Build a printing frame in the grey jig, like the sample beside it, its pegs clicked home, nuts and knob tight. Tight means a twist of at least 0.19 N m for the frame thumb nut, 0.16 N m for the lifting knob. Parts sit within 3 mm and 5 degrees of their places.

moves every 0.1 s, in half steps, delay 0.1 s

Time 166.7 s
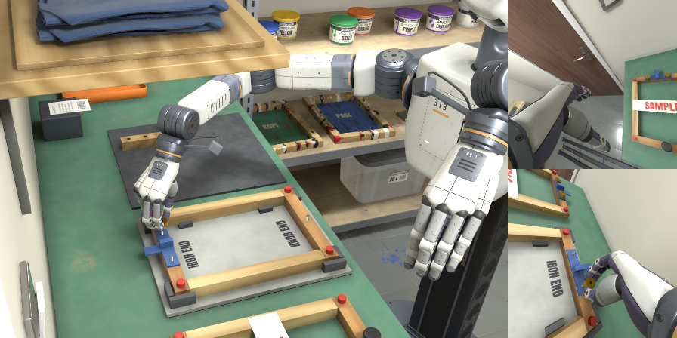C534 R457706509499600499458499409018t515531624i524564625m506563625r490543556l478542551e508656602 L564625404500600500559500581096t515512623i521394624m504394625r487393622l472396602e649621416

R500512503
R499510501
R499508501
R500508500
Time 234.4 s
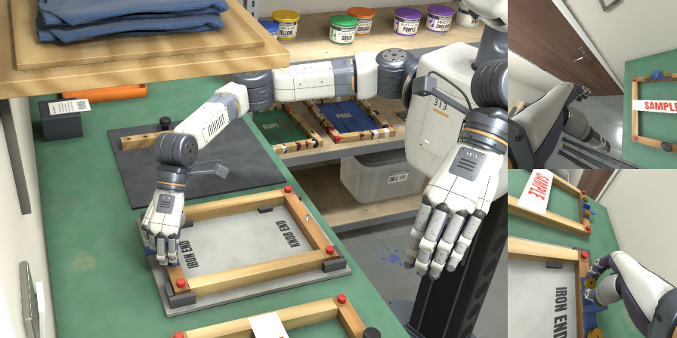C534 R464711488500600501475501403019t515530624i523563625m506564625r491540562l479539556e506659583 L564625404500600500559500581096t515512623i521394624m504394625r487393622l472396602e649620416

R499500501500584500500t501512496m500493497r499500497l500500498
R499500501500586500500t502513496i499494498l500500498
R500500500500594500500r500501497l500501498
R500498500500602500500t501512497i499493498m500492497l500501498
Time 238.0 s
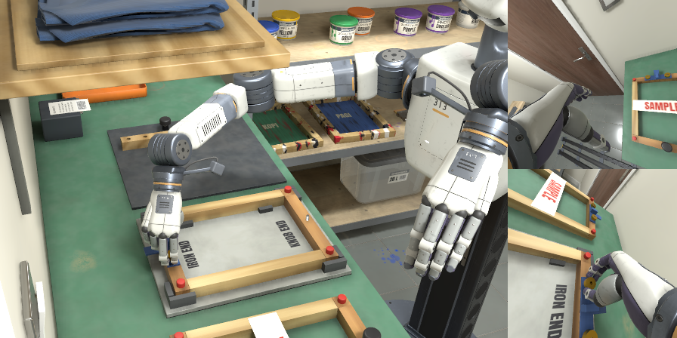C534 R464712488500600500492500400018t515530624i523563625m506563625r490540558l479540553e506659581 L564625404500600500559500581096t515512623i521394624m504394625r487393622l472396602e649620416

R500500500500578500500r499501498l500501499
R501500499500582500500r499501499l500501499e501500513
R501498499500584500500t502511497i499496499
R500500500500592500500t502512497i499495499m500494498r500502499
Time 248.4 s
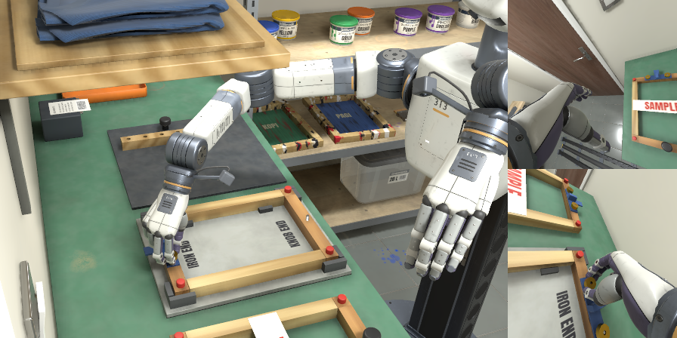C534 R465712488500600501457501410018t515531625i524562625m506564626r490540563l479539557e506657585 L564625404500600500559500581096t515512623i521394624m504394625r487393622l472396602e649620416

R499500501499590499500r500500497l500500498
R499500501500598500500l500500498
R500500500501606501500r500501497l500501498
R500500500501610501500
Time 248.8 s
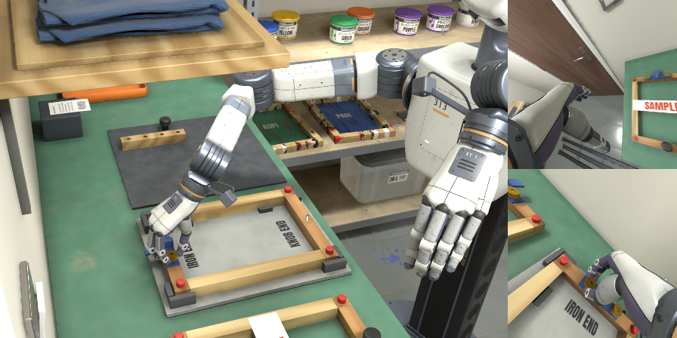C534 R465712488501600500411501454017t516531624i524562625m507564626r490540560l479539554e506658583 L564625404500600500559500581096t515512623i521394624m504394625r487393622l472396602e649620416

R499500501500612500500
R499500501500614500500i498494498r500501498l500501498e517502395
R499500501501594501500t500508498i499497499m499495498r500500499l500500499
R501500501501550501500t500501500i500499500m500499500r500500501l500500501
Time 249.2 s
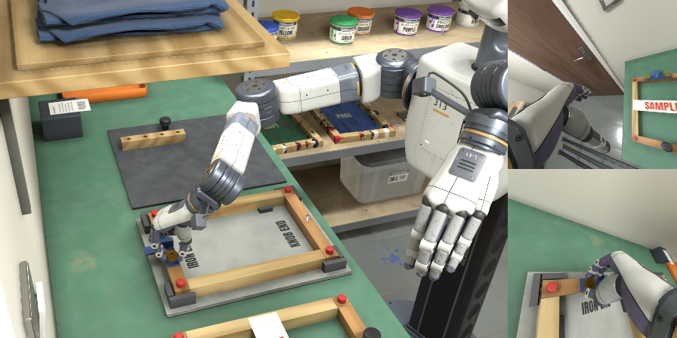C534 R464712488500600499404501529017t516531625i524562625m507564626r490541557l479541552e508660565 L564625403500600500559500581096t515512623i521394624m504394625r487393622l472396602e649620416

R500500503500496500500t500498500i501502500m500502500
R500500503501440499500t500496500i500504500m500504500
R500500503501404499500t500495500i500506500m500505500r500500502l500500501
R501500501500388500500m500503500l500500503e483492599
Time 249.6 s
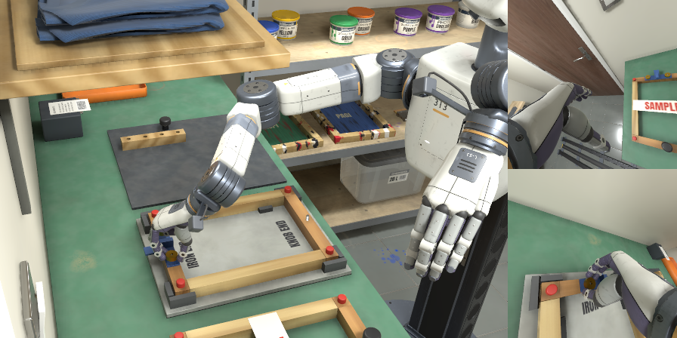C534 R464712488500600500401500517024t516527625i524565625m507567626r490541559l478540553e508660563 L564625403500600500559500581096t515512623i521394624m504394625r487393622l472396602e649620416

R501500499499386499500i500502500r500500502l500500503
R501500499497388500500t499500500r500500502l500500503
R500500500497394500500r500500502e497488559
R500498500497404500500r500500502l500500502
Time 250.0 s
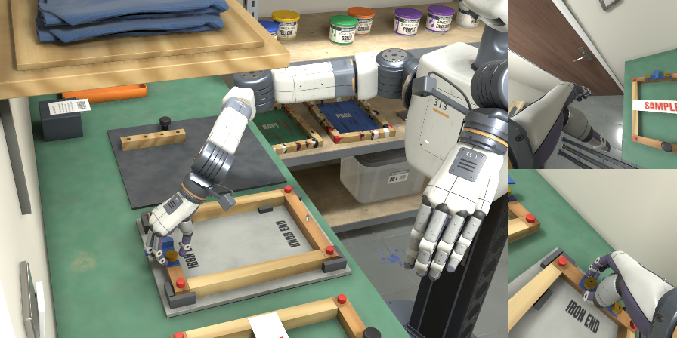C534 R465712488501600501418501443029t515524625i524568625m507569626r490541562l478540557e506659581 L564625404500600500559500581096t515512623i521394624m504394625r487393622l472396602e649620416

R499496499497412500500r500500502
R499498499497416500500r500500502
R499500499497416500500r500500502
R500500500500416500500t500507500i499495500m500494500r500499502l501499501
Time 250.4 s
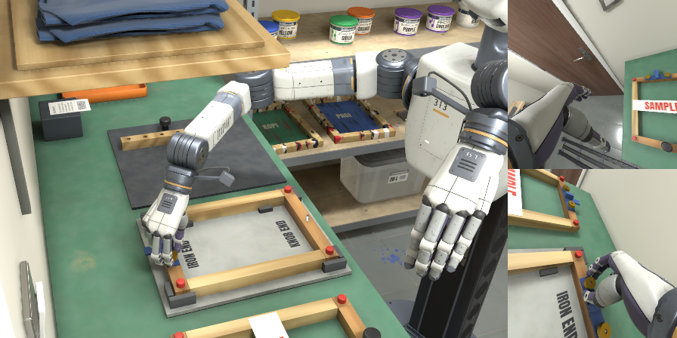C534 R464712488501600501466501406029t515525625i524568625m507569626r490541564l478540558e506658586 L564625404500600500559500581096t515512623i521394624m504394625r487393622l472396602e649620416

R500500500500412500500
R500500500500406500500t500507500i500494500m500494500
R501500499499426501500t500502499i500498499m500498499
R501500499499464501500t501507498i499496499m500496498r500500499
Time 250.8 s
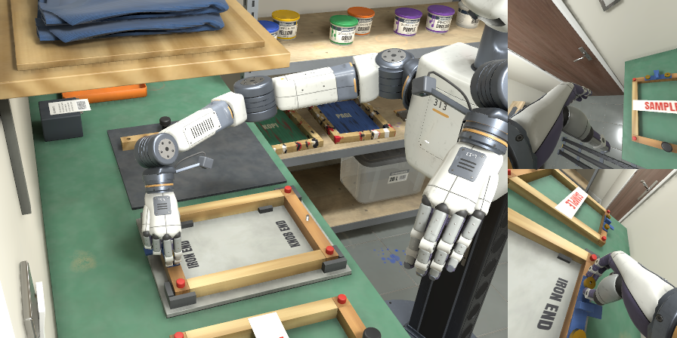C534 R464712488501600501527500404020t515529625i524564626m507564626r490540566l479539559e507661574 L564625404500600500559500581096t515512623i521394624m504394625r487393622l472396602e649620416

R500500500500514500500t501514495i499495498m500495497r500500497l500500497e499492521
R500500503500560500500t501518495i499494498m499494498l501500497
R501498501500574500500r500500497
R503498500497546500500t502515495i499493498r500500497l501501498
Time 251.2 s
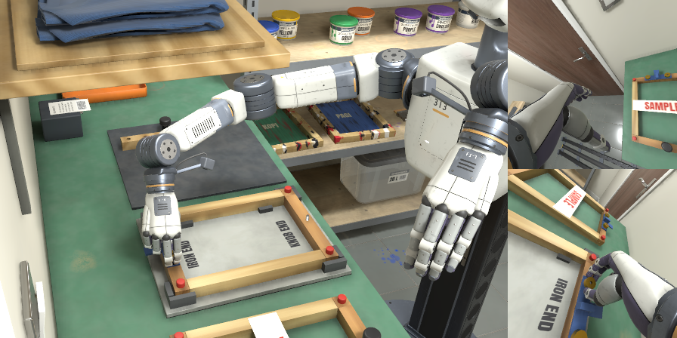C534 R464712489500600501510501400018t514531624i524564625m506563625r490540563l479539557e507660575 L564625404500600500559500581096t515512623i521394624m504394625r487393622l472396602e649620416

Rt503514496m500493497r500500497l500500498
R500498497500502500500r500500497l500500498
Rr500500497l500500498
hold
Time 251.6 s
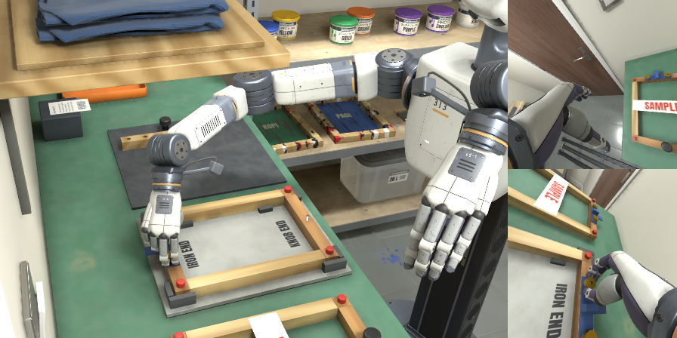C534 R464712488501600500497500400018t514531624i524564625m506563625r491540559l479540554e506660581 L564625404500600500559500581096t515512623i521394624m504394625r487393622l472396602e649620416

R501498499500502500500r499501498l500501498
R500498500500526500500
R500498500500556500500
R500498500500574500500t503515495m500494498r500501499l500501499
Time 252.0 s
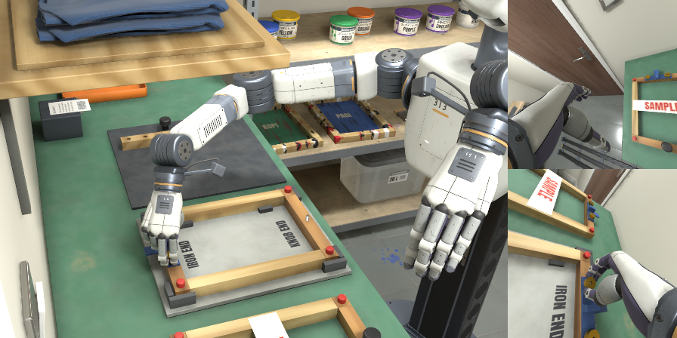C534 R464712488501600500485500401017t514531624i524564625m506563625r490540557l479541552e506660582 L564625404500600500559500581096t515512623i521394624m504394625r487393622l472396602e649620416

R500498500500580500500
R500500500500582500500
R501500499500588500500r500502499
R501500499500598500500
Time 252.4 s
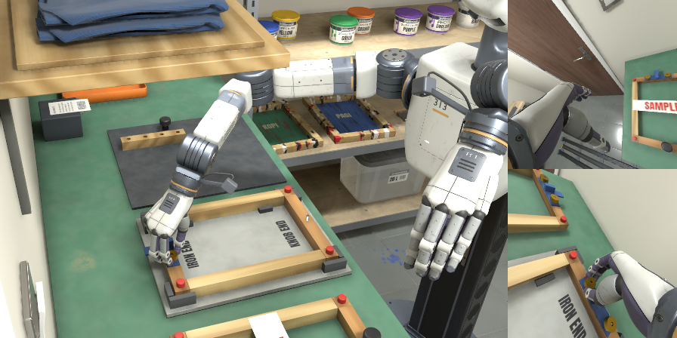C534 R464712488501600500435501424017t514531624i524564625m506563625r490541556l478542551e506657586 L564625404500600500559500581096t515512623i521394624m504394625r487393622l472396602e649620416

R499498499500604500500
R499498499500610500500
R499498499500614500500
R500498500503614500500
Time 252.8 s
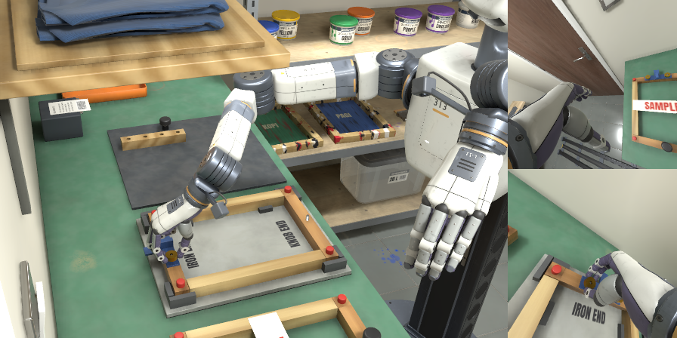C534 R464712488500600499401500487017t514531624i524564625m506563625r490543556l478542551e506657576 L564625404500600500559500581096t515512623i521394624m504394625r487393622l472396602e649620416

R500500500503600500500t502510498i499495499m500496499e521500402
R500500500503560500500t501502500i500499500m500499500
R501498501501508499500t500499500i500502500m500502500
R500500503500452497500t501497500i500504500m500504500
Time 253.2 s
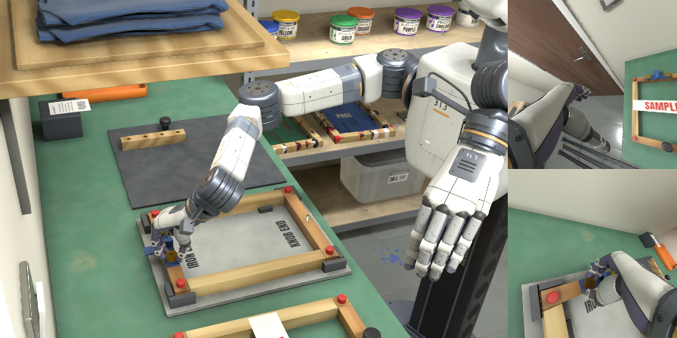C534 R464712488499600500409500541019t513529625i524564625m506563626r490543556l478542551e509658559 L564625403500600500559500581096t515512623i521394624m504394625r487393622l472396602e649620416

R500500503499410499500t501496500i500504500m500504500
R500502503500392500500i500502500e483494602
R501502501500388500500r500499502l500499501
R500502500500390500500r500498504l500499503
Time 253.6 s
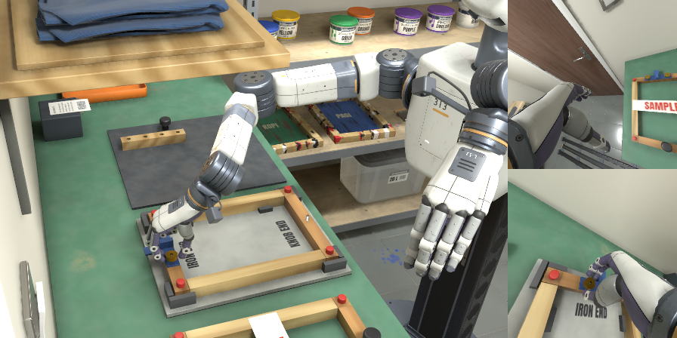C534 R464712488500600500402500482027t514526625i524568625m506568626r490543556l478541551e506658573 L564625404500600500559500581096t515512623i521394624m504394625r487393622l472396602e649620416

R500502500499394499500r500499503l500499503e499492564
R499500501499404499500r500499506l501499506
R499498501499414499500m500500499l501499504
R500500500499420499500r500499504l501499504e501504504
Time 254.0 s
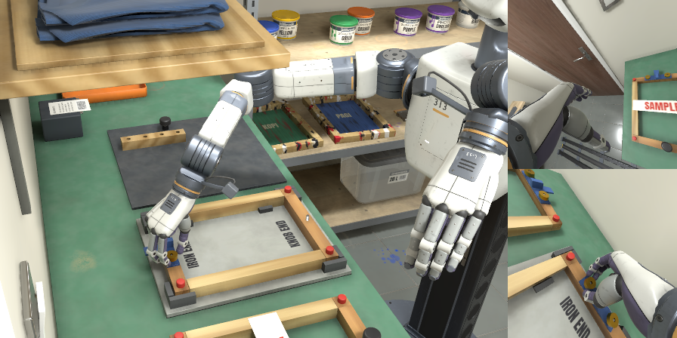C534 R464712488500600501438501422028t514525625i524568625m506568626r490541562l478540557e506656585 L564625404500600500559500581096t515512623i521394624m504394625r487393622l472396602e649620416

R500500500499420499500r500500502l500500502
R499498499499420501500r500500502
R500502500499416501500t501506500i500495500m500496500l500500501
R499502501500410500500
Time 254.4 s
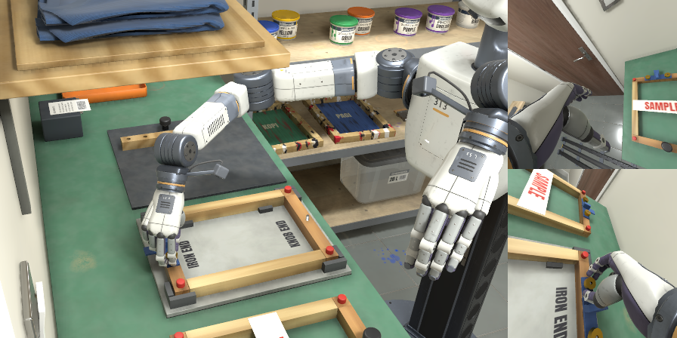C534 R464712488500600501489501401027t514526625i524568625m506568625r490540565l478539559e506658583 L564625404500600500559500581096t515512623i521394624m504394625r487393622l472396602e649620416

R499500499500416500500t500506500i500495500m500496500
R501500499500448500500t500501500i499499500m500499500
R501500499500492500500t499507498i499497499m500498499r500500499l500500499
R499500501501542501500t500514495i499495498m500496498r500500497l501500497e495496554
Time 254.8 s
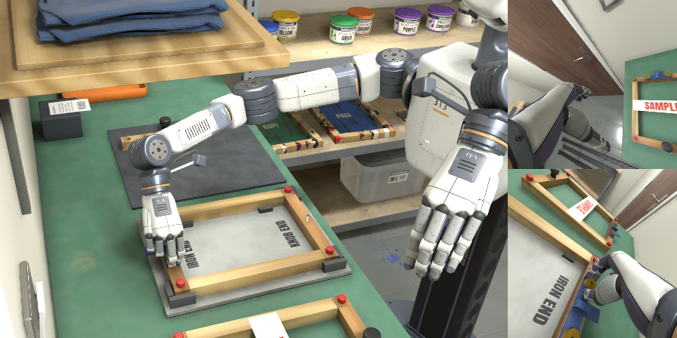C534 R465712488501600500534500406021t516528625i524564626m506564625r490540566l479539560e507660569 L564625403500600500559500581096t515512623i521394624m504394625r487393622l472396602e649620416

R499500501501578501500t500517495i499494498m500495498
R500500500499588501500r500500497l501501497
R499500499499584501500i499493498m500493498r500500497
R499500499499582501500t502514496r500500497l500500498
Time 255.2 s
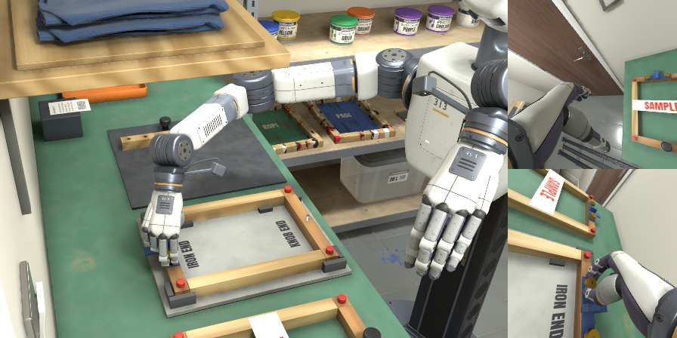C534 R465712488500600501485501401018t514531624i524563625m506565625r490540562l479540556e506659581 L564625404500600500559500581096t515512623i521394624m504394625r487393622l472396602e649620416

R499500499500582500500r500500497l500500498e500496517
R497500500499582499500
R497500500499588499500m499493497r500501497l500501498
R499500501500598500500
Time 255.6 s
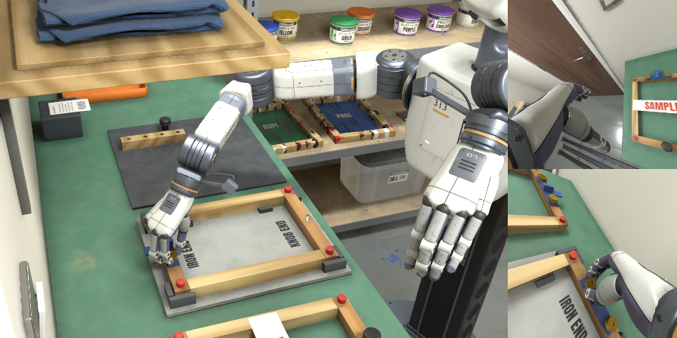C534 R465712488501600500434501425018t515531624i524562625m507564625r491540559l479540554e506658586 L564625403500600500559500581096t515512623i521394624m504394625r487393622l472396602e649620416

R499500501501606501500
R497500500501612501500t503514496r499501499l500501498
R499500501500612500500
R499500501500612500500t502512496i499495498m500495498r499501499
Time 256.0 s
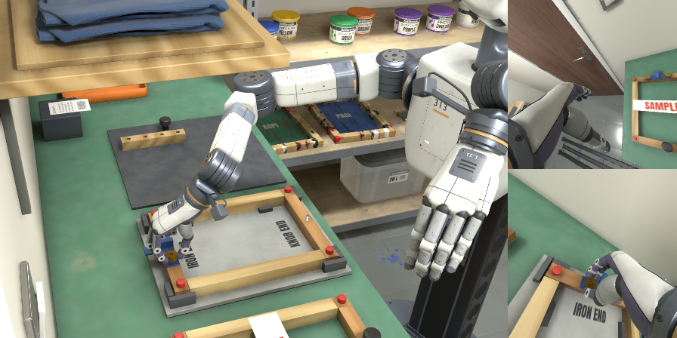C534 R464712488500600500401500490017t515531624i524562625m506564625r490542557l478541551e506659575 L564625403500600500559500581096t515512623i521394624m504394625r487393622l472396602e649620416

R500500503501594501500t501507498i499497499m500497499r500501500e519502409
R500500503503554500500t500502500i500499500m500499500r501500500l500500501
R500500503501502499500t500499500i500502500m500502500
R500500503500446500500t500497500i500504500m500504500r500499500
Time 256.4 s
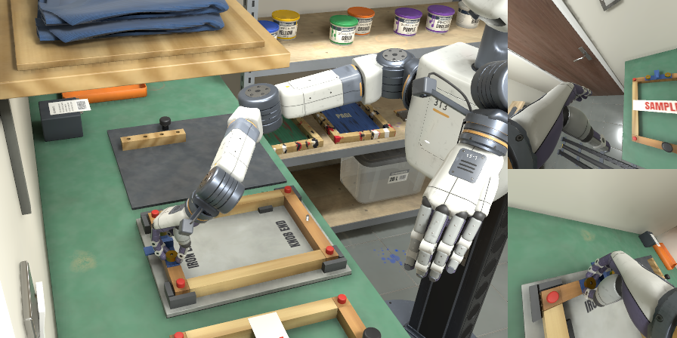C534 R464712488500600500409500541020t515529625i524563625m506564625r490542556l478542551e510660559 L564625403500600500559500581096t515512623i521394624m504394625r487393622l472396602e649620416

R500500503500406500500t500497500i500504500m500504500e481494593
R500500503500388500500m500501500
R501500499499386499500t499498500r500500502l500499501
R503500497499388499500m500500501r500498503l501498503e495492576
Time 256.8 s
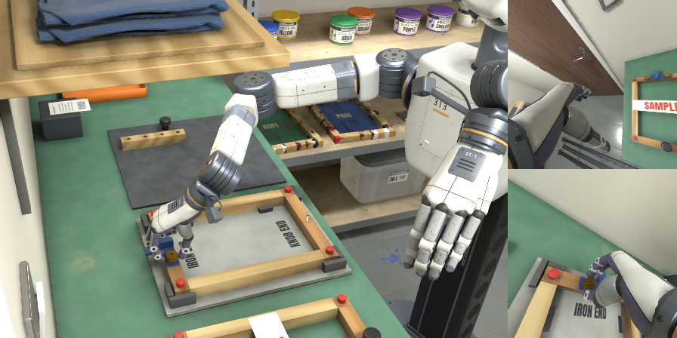C534 R464712489500600501402500480026t516526625i524567625m506568625r490541557l478542552e507659573 L564625404500600500559500581096t515512623i521394624m504394625r487393622l472396602e649620416

R501500499497392500500i500501500m500501500r500499506l500499502
R500498500497404500500m500501500r500500504l501498503e499486541
R500500500497410500500r500499503l501498503
R500498500497416500500i499500500r500500502
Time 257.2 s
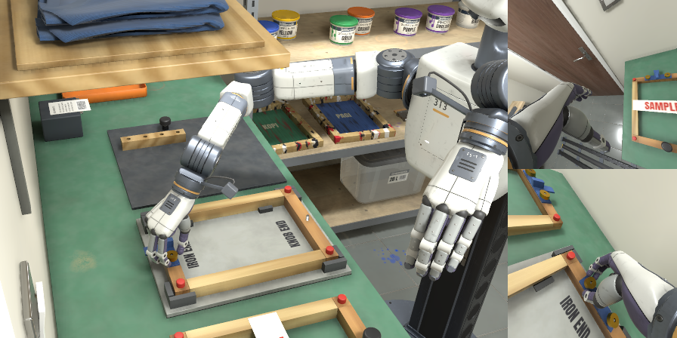C534 R464712489501600501439501421028t515525625i524568625m506568625r490540562l478539555e506658585 L564625404500600500559500581096t515512623i521394624m504394625r487393622l472396602e649620416

R501498499497418500500r500500502l500500502
R500498497499418501500t500504500i500498500m500498500r500501503l500501503
R499500499500414500500t500506500i500496500m500495500
R500500500500408500500t500506500i500496500
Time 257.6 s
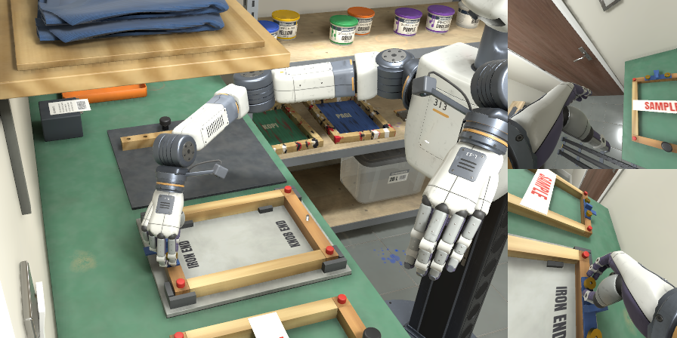C534 R464712488500600501492501400025t515527625i524567625m506567625r490540565l479539559e506660583 L564625404500600500559500581096t515512623i521394624m504394625r487393622l472396602e649620416

R501502499500422500500t500505500i500496500m500495500
R501500499499456501500t500502499i500499500m500499500
R500500500499504501500t500508498i500498500m500498499r500500499l500500499
R499500501500552500500t500515496i499496499m500496498r500500497l501500497e492498559
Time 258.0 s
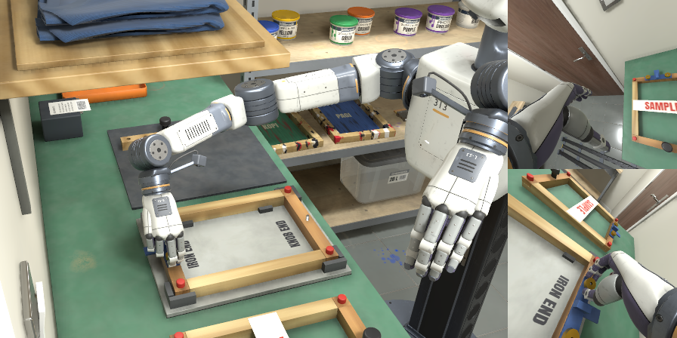C534 R465712488500600500534500406020t516528625i524563625m506564625r490540566l479539560e508661569 L564625403500600500559500581096t515512623i521394624m504394625r487393622l472396602e649620416

R499500501500574500500t500514496
R500500500499552501500t501510497i499498499r500500497l501501497
R501500499499520501500m499494498r500500497
R500500497500504500500i500497499l500500498
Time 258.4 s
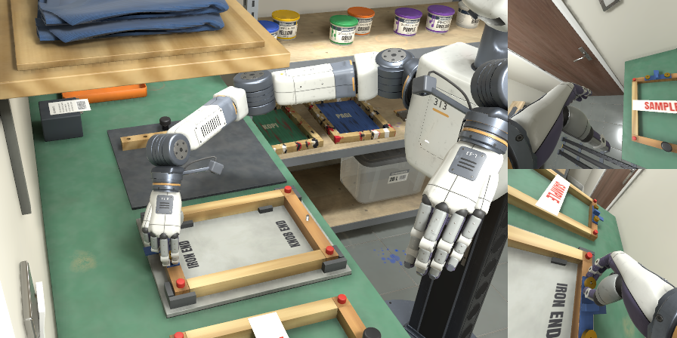C534 R464712489500600500497500400018t515531624i523563625m507565625r491540563l479540556e506661581 L564625404500600500559500581096t515512623i521394624m504394625r487393622l472396602e649620416

Rr500500497l500500498
Rt501511497i500497499l500500498
R500500500500520500500t501513497i499496499r499500497l500501498
R499500499500550500500t501510497i499498499m500496498l500501498
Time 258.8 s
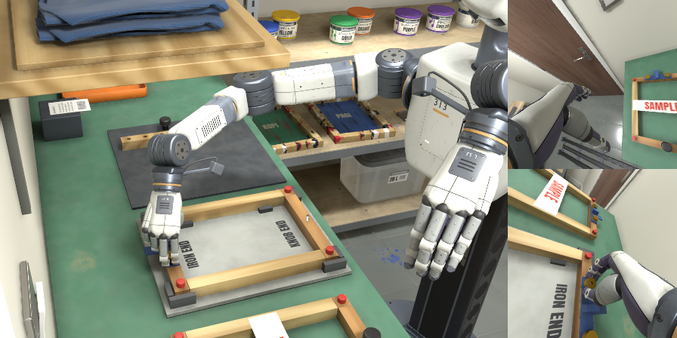C534 R464712488500600500495500400018t515530624i524562625m506564625r491540559l479540553e506660581 L564625404500600500559500581096t515512623i521394624m504394625r487393622l472396602e649620416

R500500500500572500500r500501498
R500500500500580500500l500501499
R499500499500582500500i500497499m500495498r500501499l500501499
R499500499500586500500t501511497i500495499m500493498r499501499
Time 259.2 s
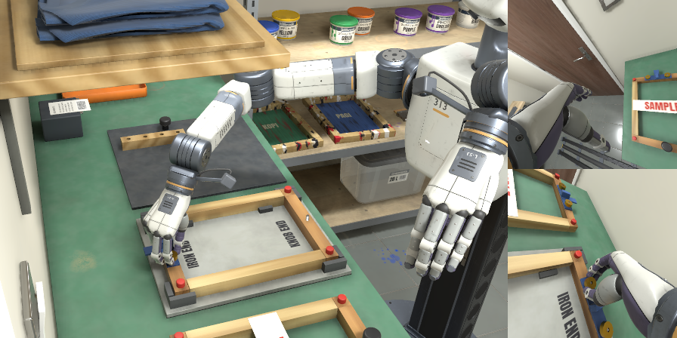C534 R465712488500600500449500414018t516531624i523563625m506565625r490541557l478541552e506658586 L564625404500600500559500581096t515512623i521394624m504394625r487393622l472396602e649620416

R499500499500594500500t501512497
R499500501500602500500t501509498i499497499m500494498r500501499
R499500501500608500500t501511497i499496499r500501499e503500432
R499500501500612500500t501509498i499497499
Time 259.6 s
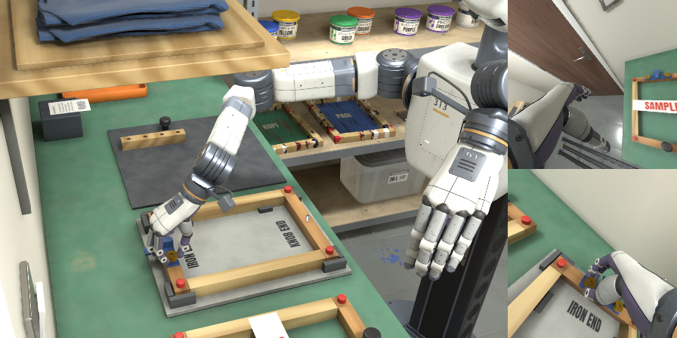C534 R465712488501600500407500464018t516531624i524563625m506564625r490542556l478542551e506657581 L564625404500600500559500581096t515512623i521394624m504394625r487393622l472396602e649620416

R499498501501614501500t500508498
R499500501501606501500t500507498i500498499m500496498e519504395
R501500501501568499500t500503500i500499500m500499500
R501500501501520499500t500499500i500501500m500501500
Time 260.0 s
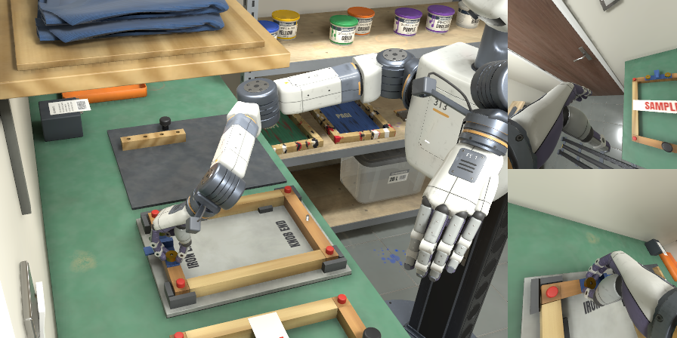C534 R464712488500600499407500537019t516530624i524563625m507564625r490543556l478542551e508658562 L564625403500600500559500581096t515512623i521394624m504394625r487393622l472396602e649620416

R500500503500460500500t500497500i500503500m500503500
R499500501500416500500t500497500i500504500m500504500
R500500503500392500500i500503500m500503500e482492600
R501500501500386500500i500501500m500501500
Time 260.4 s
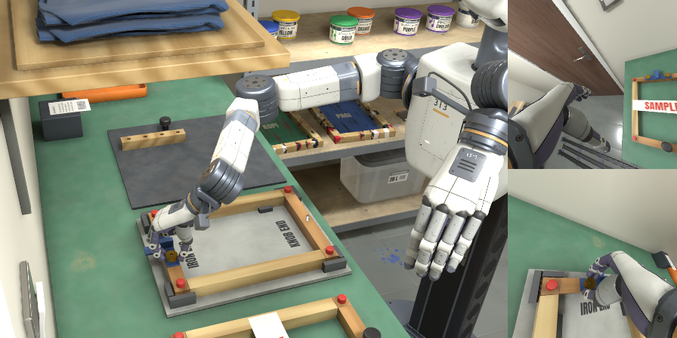C534 R464712488500600500400500506026t516527625i524567625m507568625r490543556l478542551e508658566 L564625404500600500559500581096t515512623i521394624m504394625r487393622l472396602e649620416

R503500500499386499500t500499499r500499502l500499501
R501500499499392499500r500499504l500499504e497494565
R499498499497402500500t499499500i500501500l500499503e499486547
R499498499497412500500r500499506l501499505
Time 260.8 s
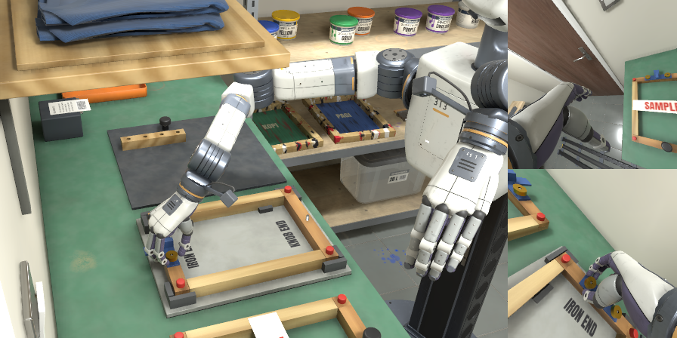C534 R464712488501600501424502435027t516526624i524567625m507569625r490541559l478541553e506657583 L564625404500600500559500581096t515512623i521394624m504394625r487393622l472396602e649620416

R500498500497416500500l500500503
R500498500497418500500r500499505l500500503
R500498500497420500500r500500502
R499500499500418500500t500506500i500497501m500495500r500500502l501499502
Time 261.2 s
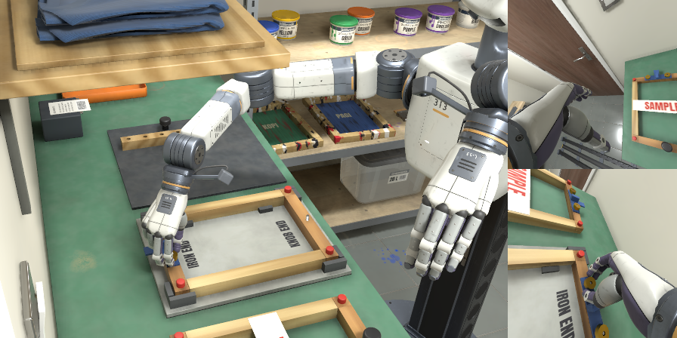C534 R464712489501600501472501404028t515525625i524568625m507569625r490540565l478540558e506657585 L564625404500600500559500581096t515512623i521394624m504394625r487393622l472396602e649620416

R499500499500410500500l501499502
R501500499500410500500t500505500i500495500m500495500
R501500499497440500500t499500500i500493500m499500500
R501500499499482501500
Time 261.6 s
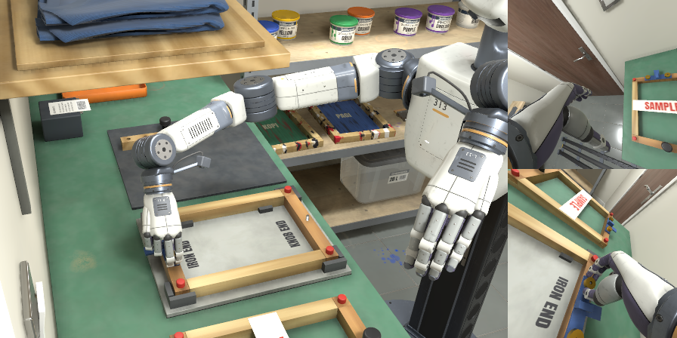C534 R464712488501600501531500405020t516529625i524564626m507564626r490540566l479539560e507661572 L564625404500600500559500581096t515512623i521394624m504394625r487393622l472396602e649620416

R499500501501532501500i500494500e496496541
R497502503501570501500t500507498i499498499m500498499
R499500501500586500500t501513497i499496498m500495499r500500498l500500498
R499500501499586501500t503517496i498493497m500493498r500500497e495476562
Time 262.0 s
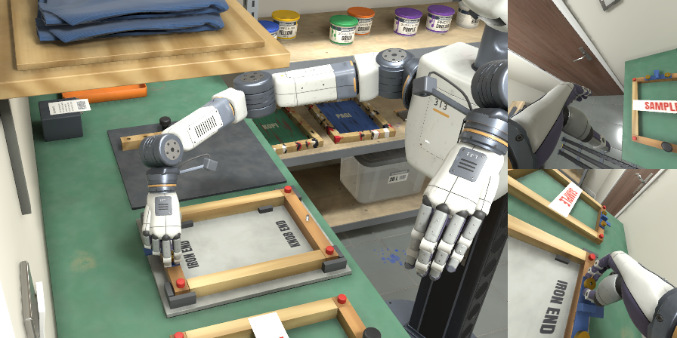C534 R464712488500600501504501400019t514529625i524561626m506564625r490540566l479539560e506660576 L564625404500600500559500581096t515512623i521394624m504394625r487393622l472396602e649620416

R500500500499582501500t503515496i498492497r500500497l501500497
R500500500499580499500i498491497m500493497r500500497e499490521
R500500500499582499500r500500497l501501497e501508507
R500500500500586500500r500500497
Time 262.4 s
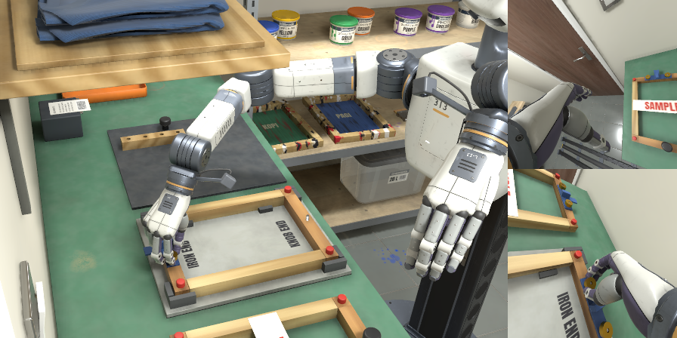C534 R465712488501600500449501414017t515531625i524561626m506564625r490540562l479539556e506656586 L564625403500600500559500581096t515512623i521394624m504394625r487393622l472396602e649620416

R500500500500594500500t502512496r500500497l500500498
R500500500500602500500t502514496r500500497l500500498
R499500501500608500500l500500498
R499500501500612500500r500501498l500501498
